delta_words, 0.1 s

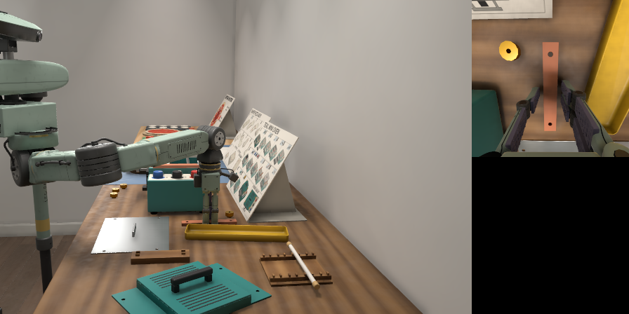R -70 453 1302, 0 100 0, 15 0 -99, 38. Base. Camera 473, 0 20 98, 100 -2 0

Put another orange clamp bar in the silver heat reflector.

R up 9 tipaway 0 B500500500
